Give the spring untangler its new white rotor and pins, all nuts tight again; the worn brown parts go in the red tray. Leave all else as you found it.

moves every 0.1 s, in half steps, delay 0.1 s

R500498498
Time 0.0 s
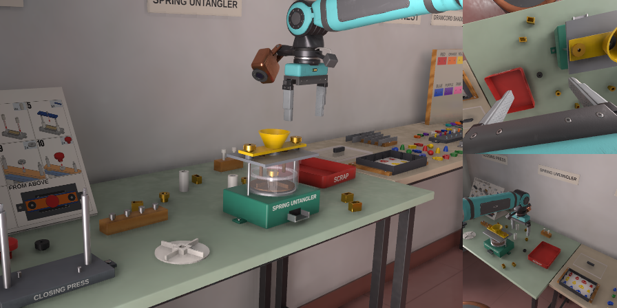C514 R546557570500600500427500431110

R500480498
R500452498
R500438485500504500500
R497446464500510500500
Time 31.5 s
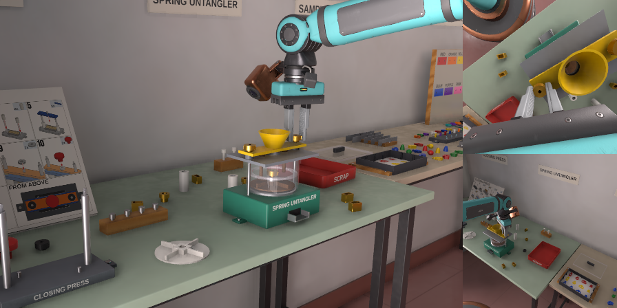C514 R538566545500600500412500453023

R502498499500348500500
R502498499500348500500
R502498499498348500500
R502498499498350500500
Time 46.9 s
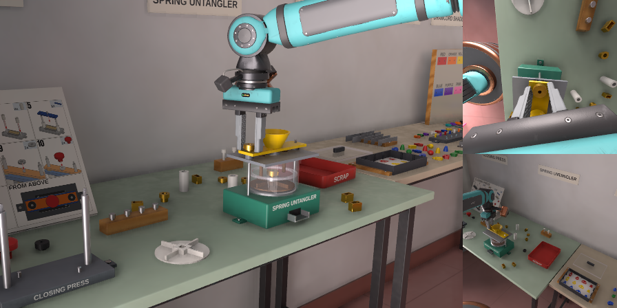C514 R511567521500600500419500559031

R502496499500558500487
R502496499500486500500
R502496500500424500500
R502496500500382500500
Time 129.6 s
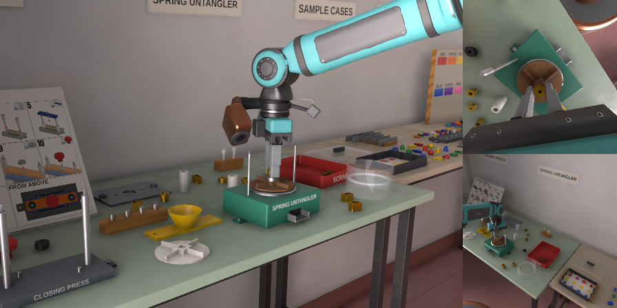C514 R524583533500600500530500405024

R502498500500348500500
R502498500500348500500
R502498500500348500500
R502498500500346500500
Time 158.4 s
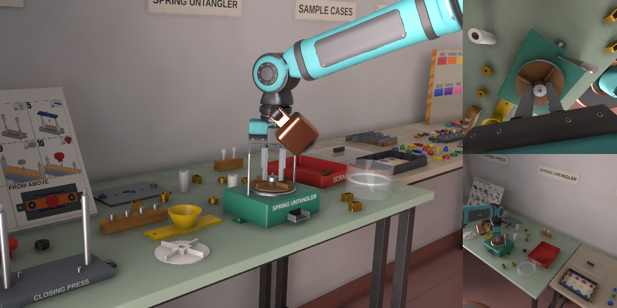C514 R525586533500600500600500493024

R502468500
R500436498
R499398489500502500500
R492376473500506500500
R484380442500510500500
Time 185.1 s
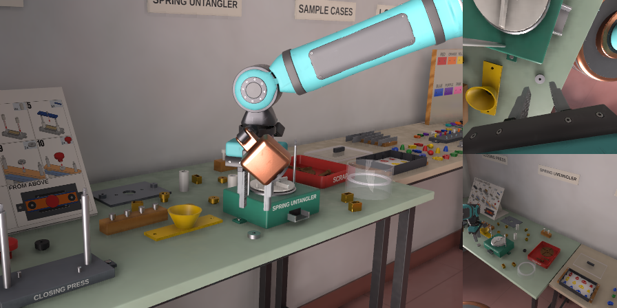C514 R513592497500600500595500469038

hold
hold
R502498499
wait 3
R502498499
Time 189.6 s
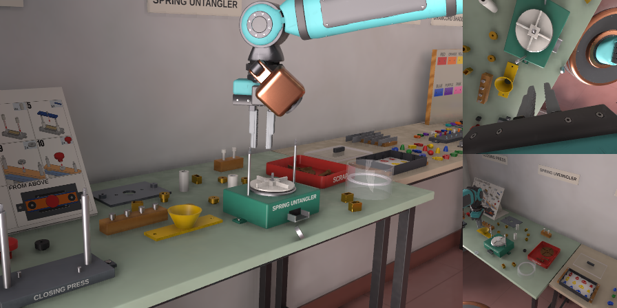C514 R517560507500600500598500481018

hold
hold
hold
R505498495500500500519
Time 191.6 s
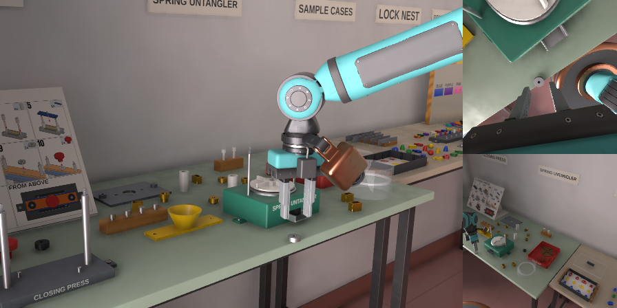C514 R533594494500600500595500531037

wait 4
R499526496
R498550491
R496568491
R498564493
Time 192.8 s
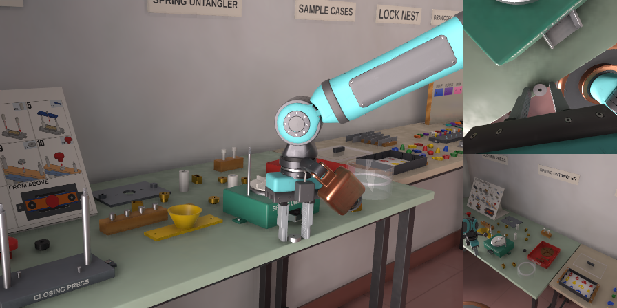C514 R533605493500600500595500531037

hold
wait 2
R500498500500500500482
hold
hold
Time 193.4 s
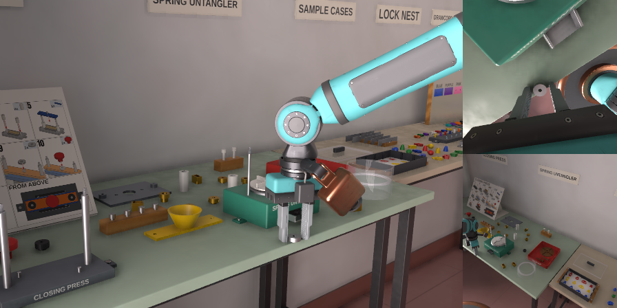C514 R533605493500600500595500531026

R502498499
hold
R502498499500500500493
hold
R502498500500500500504
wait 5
R500498498
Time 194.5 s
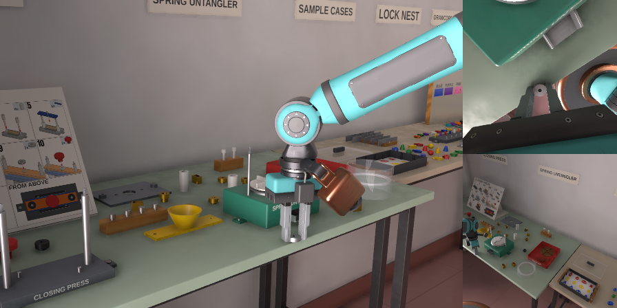C514 R533605493500600500595500531025

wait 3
R502486500
R502472500
R501440504500506500500
R499414512500510500500
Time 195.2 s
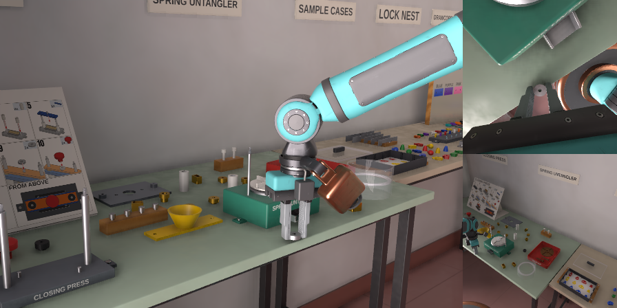C514 R533603493500600500595500531025

R494394531500518500500
R490388553500524500500
R486398579500530500500
R480416600500532500500
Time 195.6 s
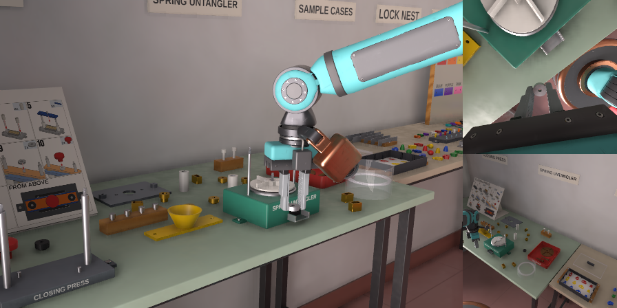C514 R532588498500600500597500523025

R478440618500532500500
R475460628502532500500
R475478630502530500500
R476490626502528500500
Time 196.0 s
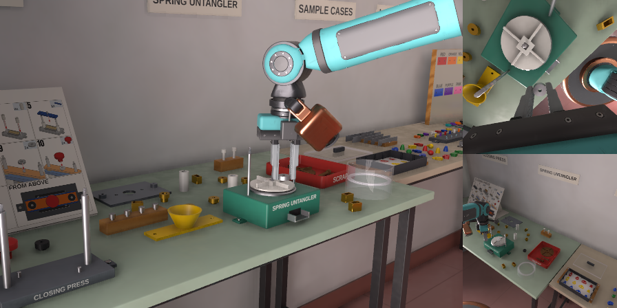C514 R528579515500600499600500506025

R481504607502522500500
R487514581502516500500
R493514550
R497510526
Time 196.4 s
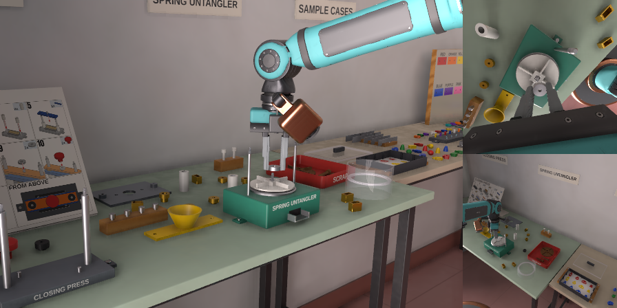C514 R525580531500600499600500495025

R499504510
hold
hold
hold
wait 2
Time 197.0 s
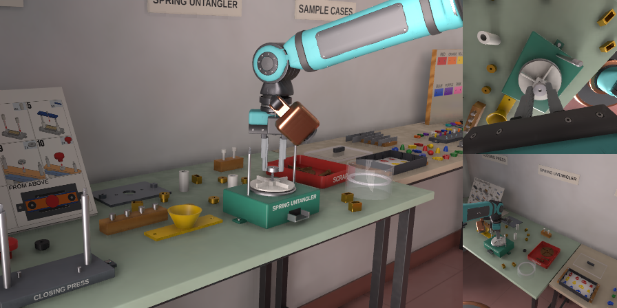C514 R525581533500600500600500493025

hold
R500500498
R500504498
R500508498
R502510499
R502512499
R502512499
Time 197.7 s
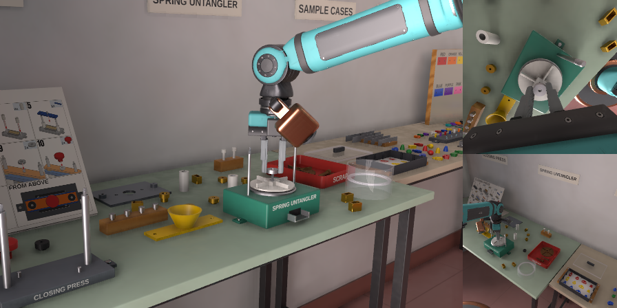C514 R524582533500600500600500494025

R502512499
R500510500
R500510500
R500512500
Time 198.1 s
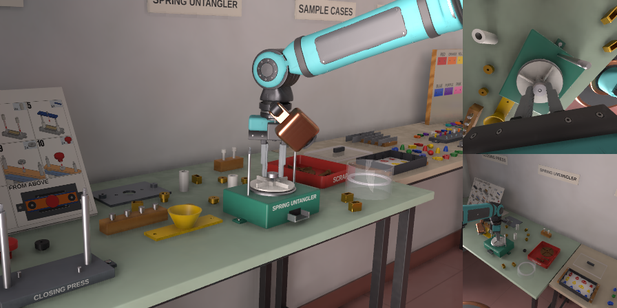C514 R525584533500600500600500493025

R502510499
R502506499
hold
hold
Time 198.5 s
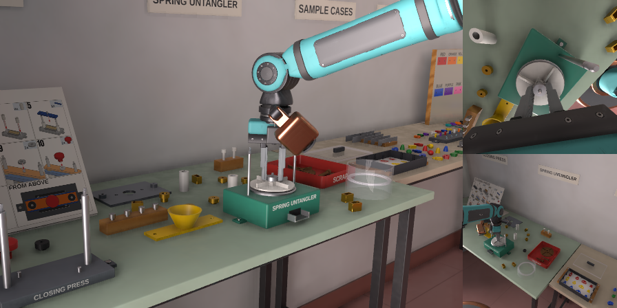C514 R524586533500600500600500493025

hold
hold
R502500499500500500513
hold
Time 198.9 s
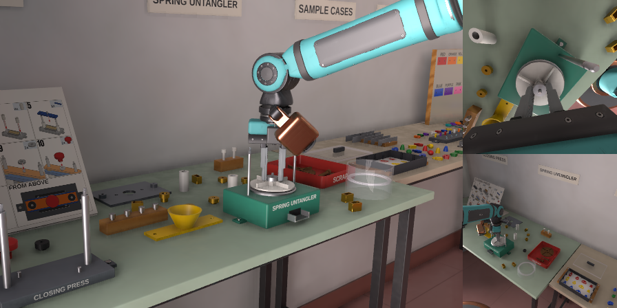C514 R524586533500600500600500494025

hold
hold
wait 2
R500468500
R498442501
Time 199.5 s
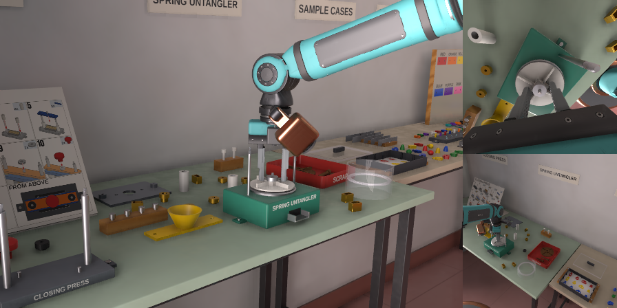C514 R525586533500600500600500494038

R483432508500502500500
R463442517500506500500
R430468532500512498500
R400488544500520500496
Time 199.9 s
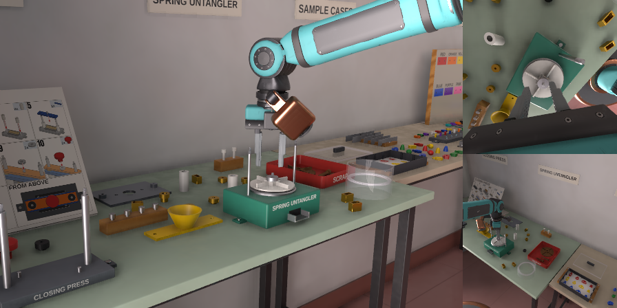C514 R522578534500600500600500492038

R379510553500524500500
R372528556500528500500
R379554552500528500500
R395574545502526500500
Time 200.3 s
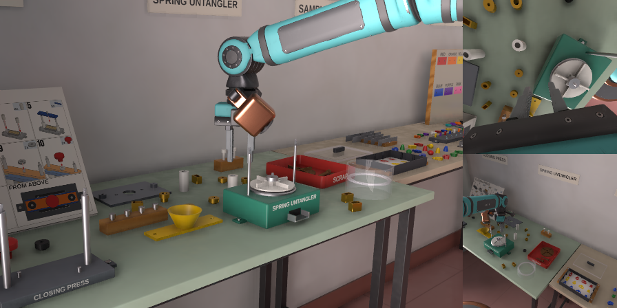C514 R507578541501600500598499482034

R426582532501522502500
R454578519501516502500
R479554509
hold
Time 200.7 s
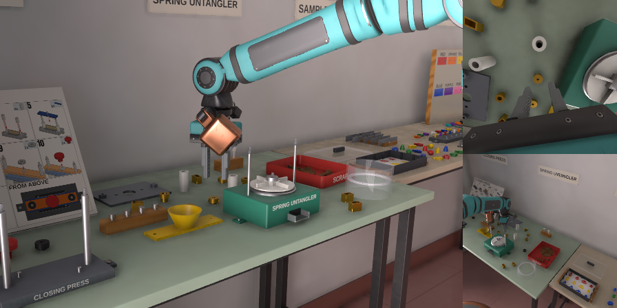C514 R492591547501600500595499469034

hold
hold
hold
hold
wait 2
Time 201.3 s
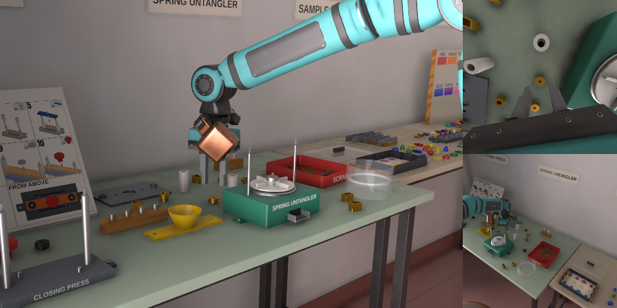C514 R492594547500600500595500468034

hold
R502518500
R503540503
R503560503
R501566502
R502550500
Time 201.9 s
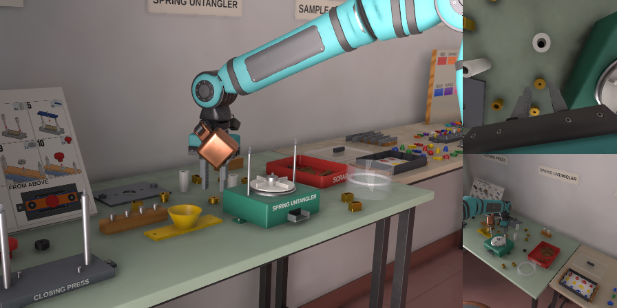C514 R492598548500600500595500468034

R502530499
hold
hold
hold
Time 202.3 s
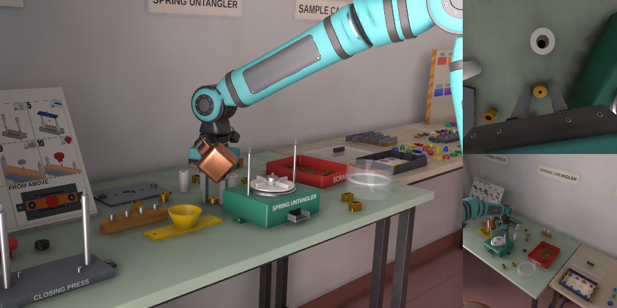C514 R492605548500600500595500468034

hold
R502498500500500500483
hold
hold
hold
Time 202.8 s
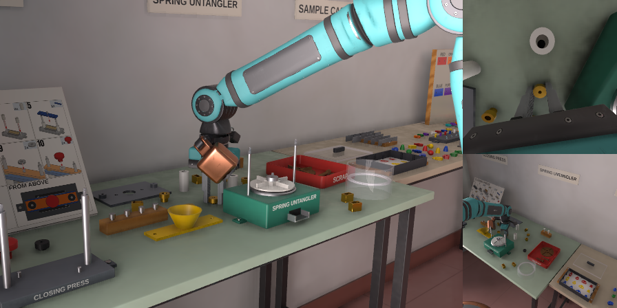C514 R492605548500600500595500468024

hold
R502498499500500500492
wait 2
R502486500
R502470500
R504438499
R509408496
R523386489500496500500
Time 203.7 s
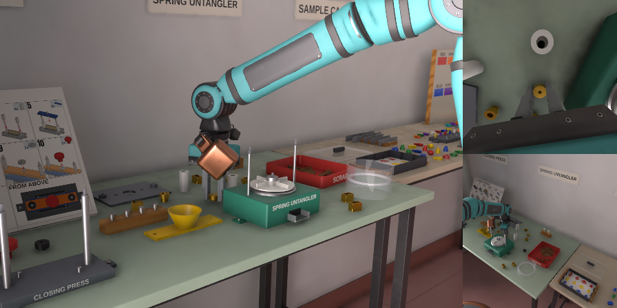C514 R492603548500600500595500468024

R540378481500488500500
R563390473500458500500
R584412462500424500500
R598442457500396500500
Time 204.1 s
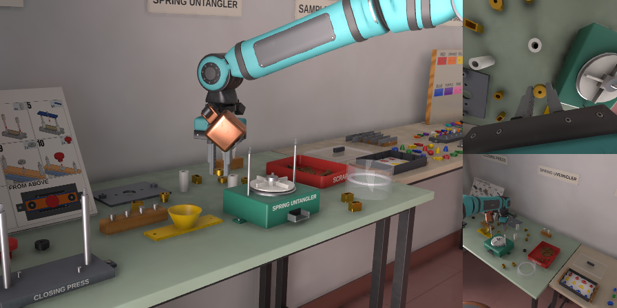C514 R495587546500600500596500471024

R605466453500380500500
R607486453500376500500
R607498453500378498500
R593508460500398498500
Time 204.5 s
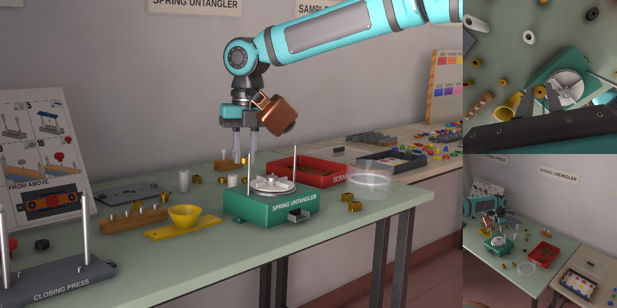C514 R509578540499600500598500521024

R574514468500424498500
R549512479500454498500
hold
hold
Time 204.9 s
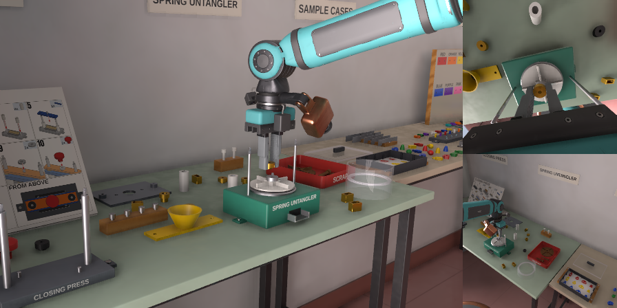C514 R523580534500600500573500569024

R505498497
hold
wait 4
R502500500
R500506500
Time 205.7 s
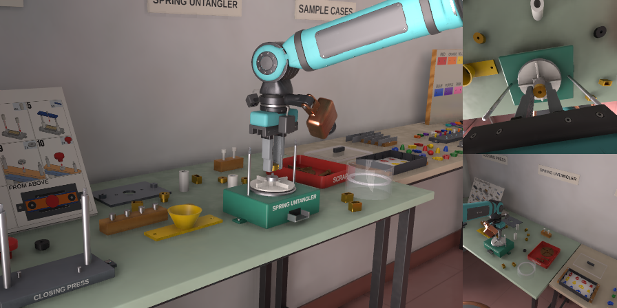C514 R525580533500600500570499572024

R500510498
R500512498
R502510499
hold
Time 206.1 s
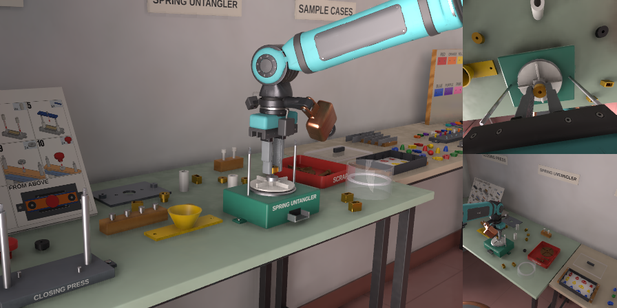C514 R524582533500600500570499572024

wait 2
R502500500
R502500500500508500504
R502500500500546500500
R502500500500592500500
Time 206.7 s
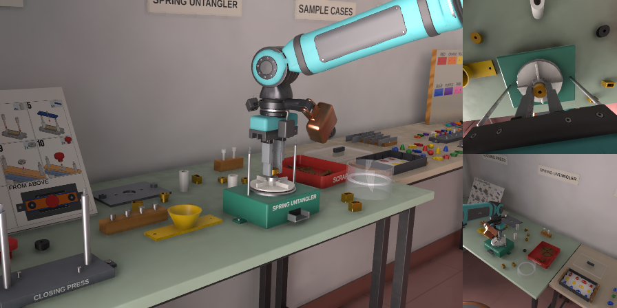C514 R524583533500600500570500571024

R502500500500630500500
R502500500500650500500
R502500500500658500500
R500500500500662500500
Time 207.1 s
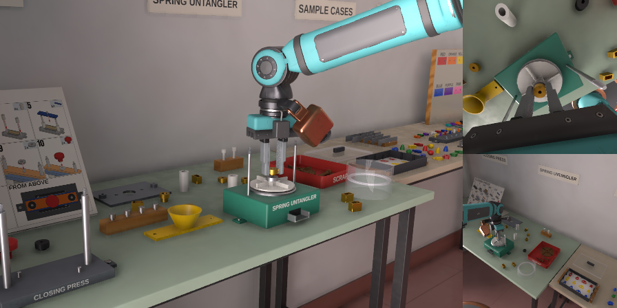C514 R525583533501600500597499526024

R500500500500662500500
R500500500502662500500
R500500500502662500500
R500500500502662500500
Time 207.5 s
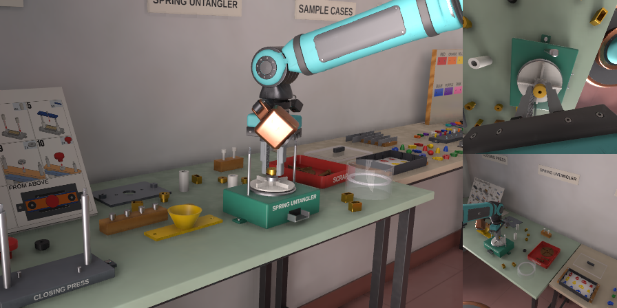C514 R525583533501600499585499447024

R500500500501664502500
R500500500501664502500
R500500500502664500500
R500500500502662500500
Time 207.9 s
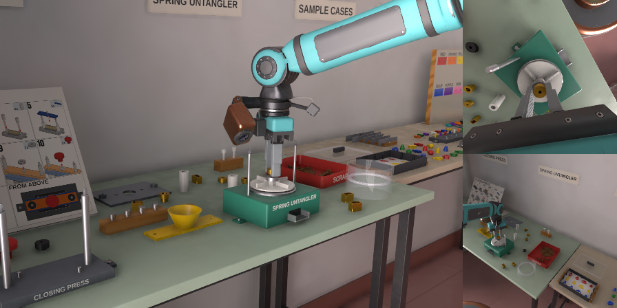C514 R525583533501600499517499401024

R500500500502662500500
R500500500502662500500
R500500500502662500500
R500500500502662500500
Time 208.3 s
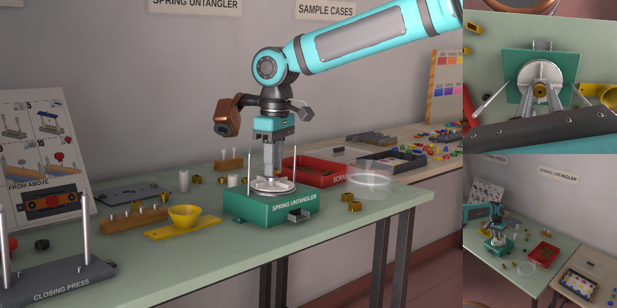C514 R525583533500600499447499415024

R500500502502662499500
R500500502502662499500
R501500502502662499500
R502498500502662500500
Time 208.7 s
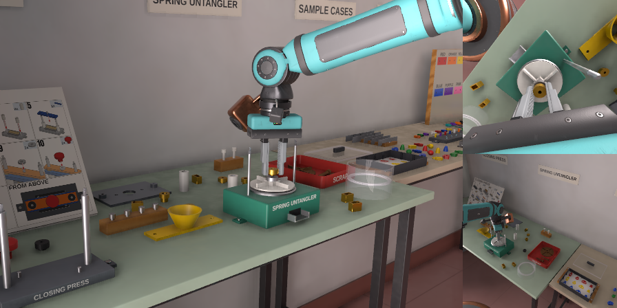C514 R525583533500600499400500492024

R502498500502662500500
R500498500500664500500
R500498500500662500500
R500498500500662500500
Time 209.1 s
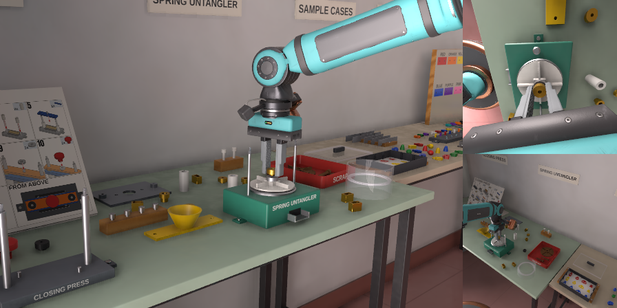C514 R525583533500600500428500569023

R500498500500662500500
R500498500500654500500
R500498500500616500500
R500498500500570500500
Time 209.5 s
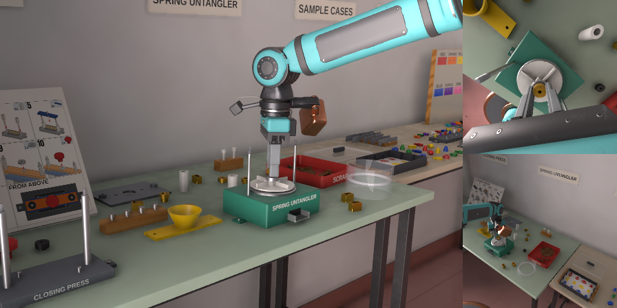C514 R525583533500600500492500600023

hold
hold
hold
hold
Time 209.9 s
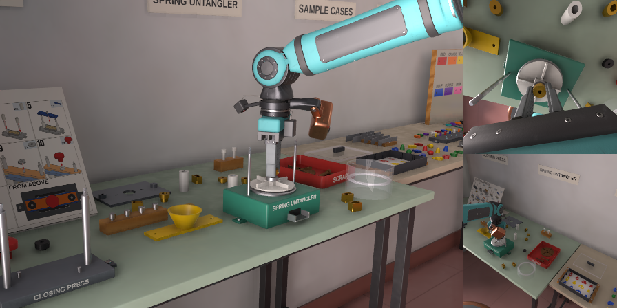C514 R525583533500600500531500595023

R500498500500454500510
R500498500500408500507
R500498500500366500500
R502498500500348500500
